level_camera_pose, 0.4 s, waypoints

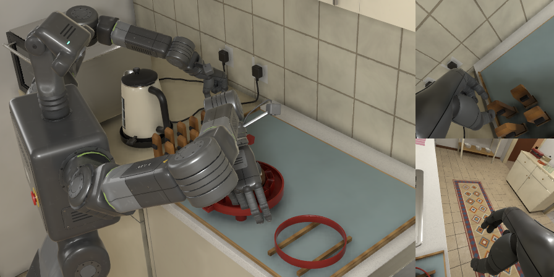R 56 910 1158, 28 96 0, 1 0 -100, 59, tips 15 10 125, 23 84 125, 6 83 126, -10 40 66, -22 39 59. L -43 1029 1840, 0 100 0, -78 0 -63, 12, tips 15 -28 125, 15 -65 125, 6 -43 74, -10 -40 66, -21 -39 60. Base. Camera 1186, -4 53 84, 100 7 0
R514727540528596500501500400059t500500500i500500500m500500500r500500500l500500500 L489757710500600500422500437012t500500500i500500500m500500500r500500500l500500500 B500500500

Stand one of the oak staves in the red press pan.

R514727540528596500501500400058l501500500 L489765709500600500423500436012i500499500r500500499l501500499
